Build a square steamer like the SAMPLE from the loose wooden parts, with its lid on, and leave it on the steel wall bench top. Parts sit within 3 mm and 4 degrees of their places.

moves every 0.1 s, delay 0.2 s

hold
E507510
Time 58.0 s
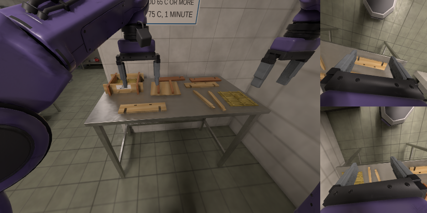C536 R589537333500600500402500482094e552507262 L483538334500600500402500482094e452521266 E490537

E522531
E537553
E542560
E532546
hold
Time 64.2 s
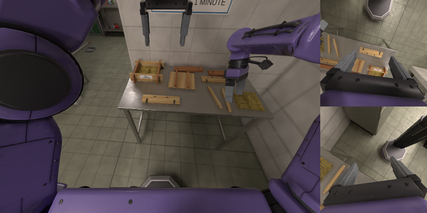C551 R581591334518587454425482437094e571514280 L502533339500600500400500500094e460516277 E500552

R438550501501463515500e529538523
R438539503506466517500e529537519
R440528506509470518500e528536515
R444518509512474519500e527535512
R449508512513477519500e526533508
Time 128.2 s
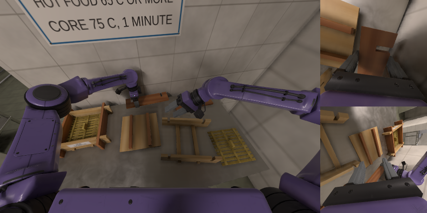C551 R510604324429571500429429500050e616550277 L458641373500600502472498596080e413561304 E500552

L523485459489479493500e489487493
L523485458489479493500e488489493
L523485459488479493500e487491492
L523485459488479493500
L524485459488479492500
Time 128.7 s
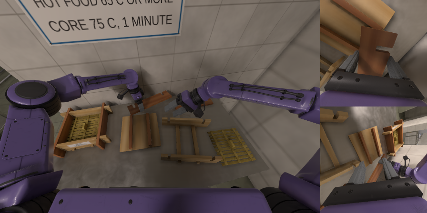C551 R510604325429571500429429500050e616550277 L466636358510599491449513585080e409556302 E500552

L524485459489479492500
L524485459490479491500
L524484460491479490500
L525484460492479489500e479494485
L525484461494479488500e476496483
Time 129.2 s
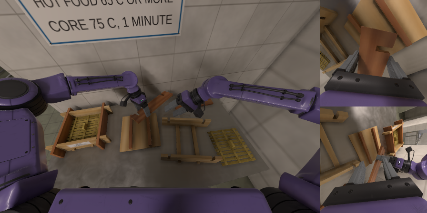C551 R510604325429570500430429500050e616550277 L475631341524595481429531563080e404551298 E500552

L525484462495480488500
L525484463495480487500
L525484463495480487500
L524484463495479487500
L524484463496479487500
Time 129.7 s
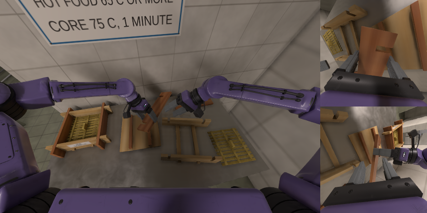C551 R510604325429571500429429500050e616550277 L486625326544588483420547537080e396548291 E500552

L523484463496479487500
L522484464496481488500e491489484
L519486469496484489500
L515489476497488491500
L509493486498492494500
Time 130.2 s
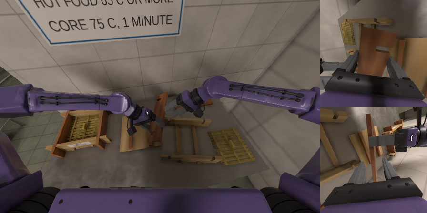C551 R510604325429571500429429500050e616550277 L495618311562578494423563509080e390543284 E500552

hold
hold
hold
L500500500
hold
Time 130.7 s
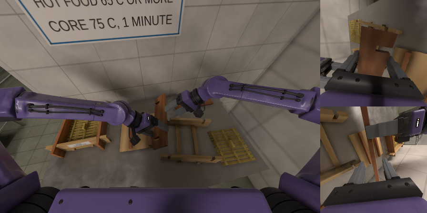C551 R510604325429571500429429500050e616550277 L499615304569573500427569498080e389540281 E500552

R496503500
R489510500499501499500
R481518500499501498500
R475525500 L500499500501500500500
R473527500
R475526500
R482520499
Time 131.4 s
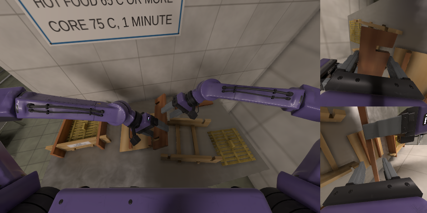C551 R505609325430572499428430501050e612548282 L499616304569573500427569498080e389540281 E500552

R490511499
hold
hold
R499500500500500500460
R500500500500500500460
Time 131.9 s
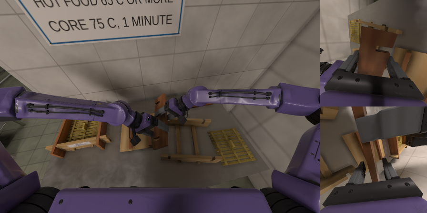C551 R498616325430572499428430501050e606548288 L499615304569573500427569499080e389540281 E500552

R500500500500500500465 L499500500
hold
hold
hold
L500500500500500500515
hold
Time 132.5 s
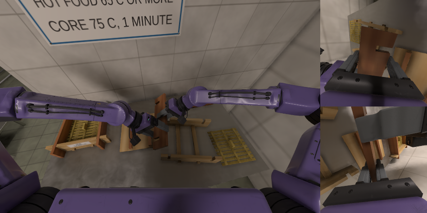C551 R498616325430572500428430501018e606548288 L499616304569573500427569499080e389540281 E500552

hold
hold
L495495500
L487486500
L480478500
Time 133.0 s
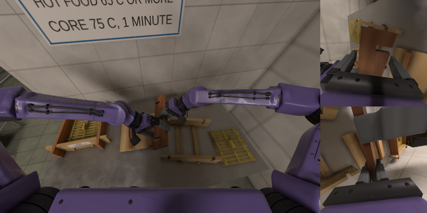C551 R498616325430572499428430501018e606548288 L499616304569573500427569499094e389540281 E500552

R499499500 L476474499
R505500498500500498500 L479478498
R517502496500501494500e508496491 L487486499
R535504493500501489500e512490483
R552506489500501483500e517485474
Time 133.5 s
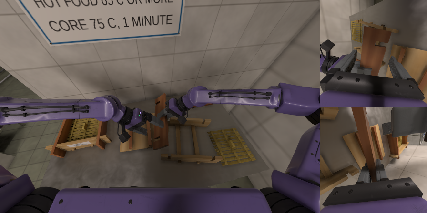C551 R499616325431573500427431501018e606548288 L492607304569572500428569499094e381543272 E500552

R564507486499500479500e519482469
R570507484499501477500e519484466
R572507484499501475500e518486466
R572507484500501475500e517489466
R573507484499500475500e516492467
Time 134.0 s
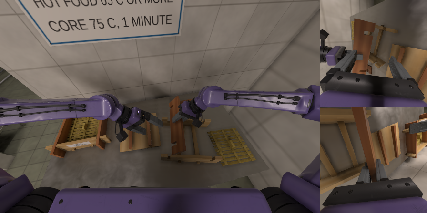C551 R521619320451587500413451502018e613543277 L491606304569573500427569499094e380543271 E500552

R573506484499500475500e515495467
R574506484499501475500e514498468
R573506484500501475500e513501469
R562510486500501478500e510503477
R542517490499500484500e506504490
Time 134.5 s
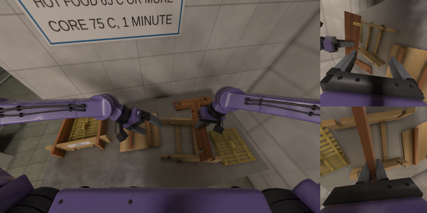C551 R551622314482598500402482503018e620541263 L491606304569573500427569499094e380543271 E500552

R523518494499500491500e502503499
R510513498e500501502
Re500500501
hold
hold
